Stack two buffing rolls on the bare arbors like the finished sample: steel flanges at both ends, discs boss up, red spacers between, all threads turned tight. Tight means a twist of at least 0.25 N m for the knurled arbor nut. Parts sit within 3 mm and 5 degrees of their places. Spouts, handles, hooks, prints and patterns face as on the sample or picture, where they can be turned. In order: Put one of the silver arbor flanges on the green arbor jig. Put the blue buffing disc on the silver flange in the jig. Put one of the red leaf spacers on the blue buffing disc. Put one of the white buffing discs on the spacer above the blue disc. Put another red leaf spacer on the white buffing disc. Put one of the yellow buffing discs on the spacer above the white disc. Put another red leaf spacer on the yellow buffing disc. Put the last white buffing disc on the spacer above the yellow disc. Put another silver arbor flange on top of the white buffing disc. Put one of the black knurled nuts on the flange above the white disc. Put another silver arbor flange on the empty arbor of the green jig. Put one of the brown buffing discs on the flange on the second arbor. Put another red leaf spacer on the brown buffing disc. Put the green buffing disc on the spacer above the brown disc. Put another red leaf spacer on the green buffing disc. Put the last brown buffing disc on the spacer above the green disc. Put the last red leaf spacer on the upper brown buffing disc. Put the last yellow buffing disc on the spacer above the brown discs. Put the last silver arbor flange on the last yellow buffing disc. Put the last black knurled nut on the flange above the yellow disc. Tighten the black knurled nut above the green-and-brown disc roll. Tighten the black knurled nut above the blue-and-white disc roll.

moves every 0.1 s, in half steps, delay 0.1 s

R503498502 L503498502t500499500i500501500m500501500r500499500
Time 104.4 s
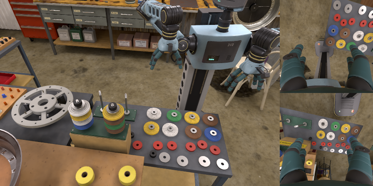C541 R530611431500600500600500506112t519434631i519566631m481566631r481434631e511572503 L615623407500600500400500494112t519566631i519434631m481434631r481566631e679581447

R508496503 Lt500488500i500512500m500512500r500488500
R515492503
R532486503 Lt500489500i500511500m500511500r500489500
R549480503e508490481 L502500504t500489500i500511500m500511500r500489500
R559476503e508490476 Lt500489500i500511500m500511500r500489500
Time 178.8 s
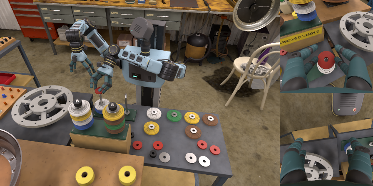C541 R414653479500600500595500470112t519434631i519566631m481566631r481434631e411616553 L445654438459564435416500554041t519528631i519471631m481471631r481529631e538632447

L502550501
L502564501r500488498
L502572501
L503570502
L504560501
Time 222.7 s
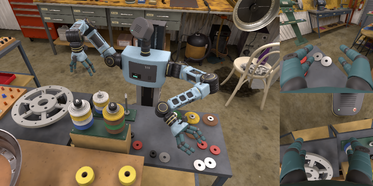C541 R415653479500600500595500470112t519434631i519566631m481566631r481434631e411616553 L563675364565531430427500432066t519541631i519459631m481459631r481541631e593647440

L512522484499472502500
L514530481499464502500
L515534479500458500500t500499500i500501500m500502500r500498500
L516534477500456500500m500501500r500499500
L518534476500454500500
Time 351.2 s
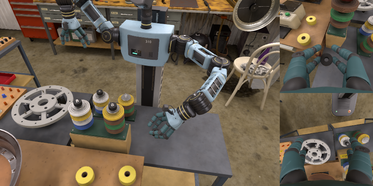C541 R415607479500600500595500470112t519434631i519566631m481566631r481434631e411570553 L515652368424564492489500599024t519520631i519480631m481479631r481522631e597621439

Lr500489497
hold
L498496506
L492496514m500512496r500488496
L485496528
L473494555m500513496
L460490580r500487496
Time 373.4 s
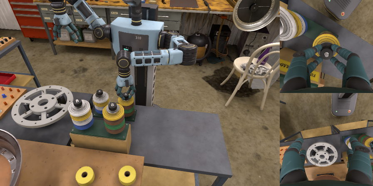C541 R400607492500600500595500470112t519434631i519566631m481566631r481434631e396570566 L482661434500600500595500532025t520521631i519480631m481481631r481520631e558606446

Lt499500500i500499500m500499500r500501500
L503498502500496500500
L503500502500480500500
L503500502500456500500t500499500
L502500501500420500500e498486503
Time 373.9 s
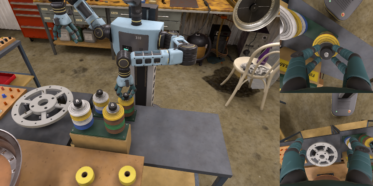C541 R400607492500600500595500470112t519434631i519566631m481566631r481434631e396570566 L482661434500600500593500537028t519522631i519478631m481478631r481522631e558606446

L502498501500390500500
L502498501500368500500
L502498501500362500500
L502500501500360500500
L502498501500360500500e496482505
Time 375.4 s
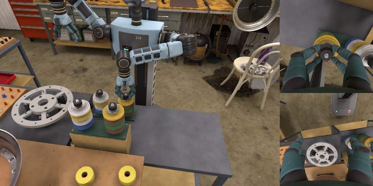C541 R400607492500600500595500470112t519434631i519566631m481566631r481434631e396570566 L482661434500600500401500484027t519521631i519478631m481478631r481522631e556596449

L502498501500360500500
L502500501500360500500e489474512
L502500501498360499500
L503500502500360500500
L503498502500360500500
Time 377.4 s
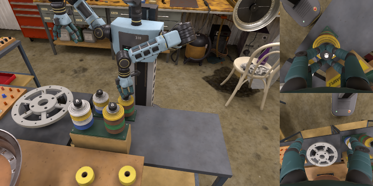C541 R400607492500600500595500470112t519434631i519566631m481566631r481434631e396570566 L482662434500600500545500411000t520506626i519491628m481495627r481507628e552585454

L503496500500640500500r500467474
L503496500500642500500
L503496500500640500500e508524489
L504496498500640500500
L504496498500640500500
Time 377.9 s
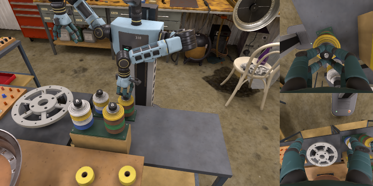C541 R400607492500600500595500470112t519434631i519566631m481566631r481434631e396570566 L482662434500600501446501416000t520505626i519491628m481495627r481506628e555591451

L504496498499640502500
L502496497499640502500
L502496497499640502500e503518492
L501496498499642502500
L501496498499642502500
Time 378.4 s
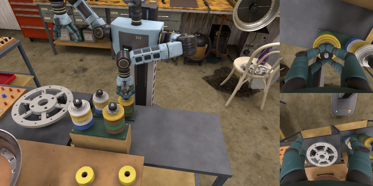C541 R400607492500600500595500470112t519434631i519566631m481566631r481434631e396570566 L482662434500600501401500514000t520505626i519492628m481495627r481507628e556597448

L501496498500640500500
L501496498500640500500e504516495
L501496498500640500500
L501496498499640502500
L500496500499640502500
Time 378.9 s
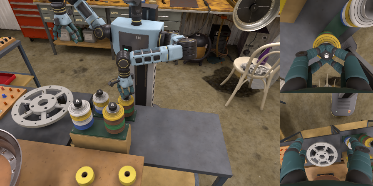C541 R400607492500600500595500470112t519434631i519566631m481566631r481434631e396570566 L482662434501600500453500588000t520505626i519492628m481495627r481507628e557600447

L500496500499640502500
L500496500500642500500e500512497
L500496500500642500500
L500496500500640500500
L502496501502636501500t499484490i500533475m500530476r500467474
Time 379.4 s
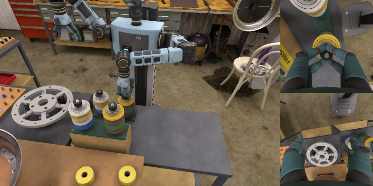C541 R400607492500600500595500470112t519434631i519566631m481566631r481434631e397570566 L482662434500600499552500585000t520505626i519492628m481495627r481507628e557604446

L502496501502614501500t499490495i500525484m500521486r500476484
L502496501500586500500t499505502i500505498m500501499r500496498
L502496501500550500500t499515505i500489503m500485504r500513503
Lt499517505i500486503m500482504r500515503e497496500
Lt499517504i500485503m500480504r500517503
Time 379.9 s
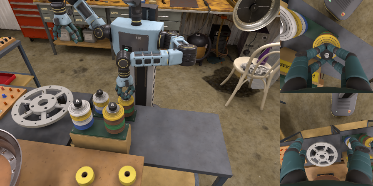C541 R400607492500600500595500470112t519434631i519566631m481566631r481434631e397570566 L482662434500600500594500533008t520512628i519488629m481491628r481511629e557607446

Lt498511502i500488502m500485503r500511502
Lt499502501i500496501m500496501r500503501
L502500501500498500500t499498500i500501500m500501500r500499500
L503500502500480500500t500496500m500503500
L503500502500458500500m500503500
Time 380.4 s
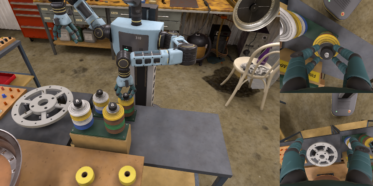C541 R400607492500600500595500470112t519434631i519566631m481566631r481434631e396570566 L482662434500600500594500534030t519523632i519477631m481477631r481523631e557606446

L503498502500424500500r500499500
L502498501500396500500
L502498501500378500500e498484503
L502500501500372500500
L502498501499370502500
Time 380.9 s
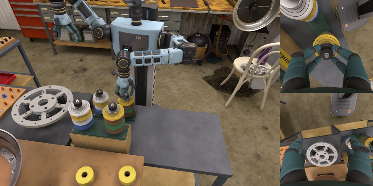C541 R400607492500600500595500470112t519434631i519566631m481566631r481434631e396570566 L482662434500600500548500588028t519522632i519478631m481478631r481522631e557604446

L502500501500370500500
L502498501500370500500
L502498501500372500500e496484505
L503498502500372500500
L503498502497372500500t500494500i500507500m500506500r500494500
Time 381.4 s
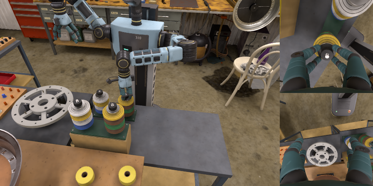C541 R400607492500600500595500470112t519434631i519566631m481566631r481434631e396570566 L482662434500600500464500593028t519522632i519478631m481478631r481522631e557602447

L503500502498370499500i500511500r500489500e495480506
L502500501500374500500t500494500i500506500m500506500r500495500
L502500501500392500500t500494500i500506500m500506500r500495500
L502498501499422502500t500496498i500505498m500506498r500495498
L502498501499472502500t500486494i500520491m500520491r500480491
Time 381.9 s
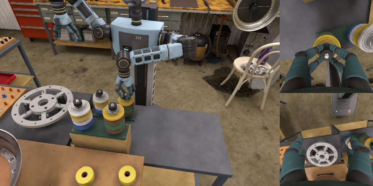C541 R400607492500600500595500470112t519434631i519566631m481566631r481434631e396570566 L482662434500600500405500531011t519514632i519487631m481485632r481514631e556598448

L500498500500520500500t500478488i500532480m500533480r500467480
L501498498500570500500t500478488i500533479m500532479r500467479
L500496500500604500500t499483491i500528482m500528482r500470481e502510497
L500496500500622500500t499487493i500524485m500524485r500473484
L500496500500630500500t499489495i500521488m500521488r500476487
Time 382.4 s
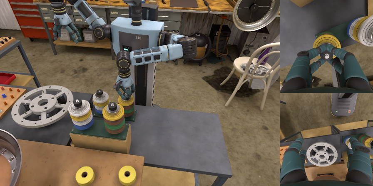C541 R400607492500600500595500470112t519434631i519566631m481566631r481434631e396570566 L482662434500600500419500558000t520506628i519494629m481492629r481509630e557599448

L502496501500632500500t499491496i500519490m500519490r500478489
L502496501499632502500t499492497i500518491m500518491r500480490
L502496501499632502500t499493497i500516492m500516492r500481491e502512497
L502496501500630500500t499494497i500514493m500514493r500483492
L502498501500630500500t499495498i500511495m500512495r500485494
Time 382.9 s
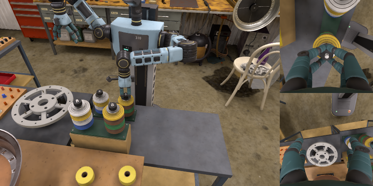C541 R400607492500600500595500470112t519434631i519566631m481566631r481434631e396570566 L482662434500600500511500599000t520507629i519493630m481492629r481510630e557603447

L502498501500630500500t499496499i500509496m500509496r500488495
L502498501500630500500t499497499i500508496m500508496r500489495
L503498500500626500500t499498499i500507497m500507497r500490496e500510497
L503498500500606500500t499501500i500503498m500503498r500494497
L504498501500582500500t499509501i500493500m500494500r500504499
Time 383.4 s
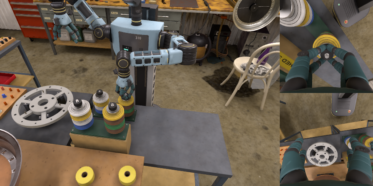C541 R400607492500600500595500470112t519434631i519566631m481566631r481434631e396570566 L482662434500600500582500557000t520508629i519492630m481491630r481511631e557605446

L504498501500548500500t499513502i500487501m500488501r500510500
Lt499514502i500486501m500487501r500511500
Lt499511501i500487501m500487501r500509501
L502500501t499505500i500494500m500494500r500504500
L502500501500500500500t499500500i500499500m500499500r500501500
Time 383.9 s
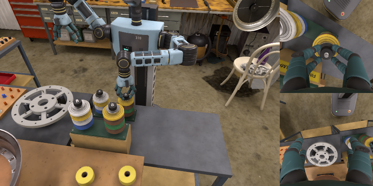C541 R400607492500600500595500470112t519434631i519566631m481566631r481434631e396570566 L482662434500600500595500532029t519523631i519478631m481478631r481521631e558606446

Lt500498500
L502498501500498500500
L502498501500480500500
L502498501500456500500
L503500502500420500500
L503500502500390500500
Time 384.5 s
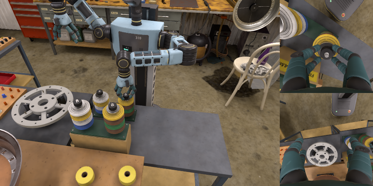C541 R400607492500600500595500470112t519434631i519566631m481566631r481434631e396570566 L482662434500600500589500545028t519522631i519478631m481478631r481522631e557606446

L503500502500368500500e498484503
L502498501500360500500
L502498501499360502500
L500500503500360500500
L502498501500360500500e496482505
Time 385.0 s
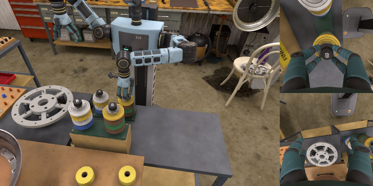C541 R400607492500600500595500470112t519434631i519566631m481566631r481434631e396570566 L482662434500600500524500597027t519522631i519478631m481478631r481522631e557603446

L502498501500358500500
L502498501498358499500
L503500502498360499500
L502500501500360500500e495480506
L502498501499360502500
